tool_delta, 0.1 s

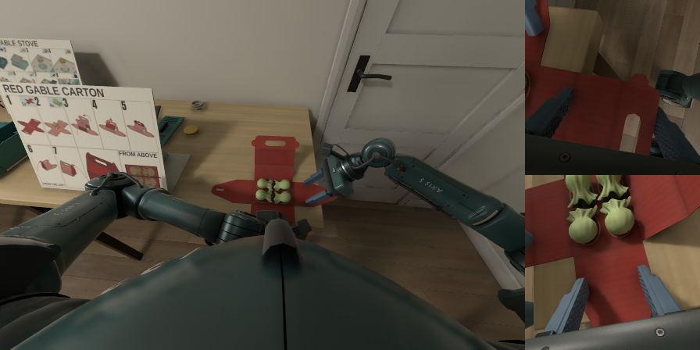R 144 443 303, -58 81 4, 6 0 100, 59. L 55 455 158, 44 86 25, -5 30 -95, 90. Base. Head 5 50. Camera 460, 0 77 64, 100 0 0

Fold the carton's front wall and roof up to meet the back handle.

R496500504500499500499 L504495492496500498500 E499500
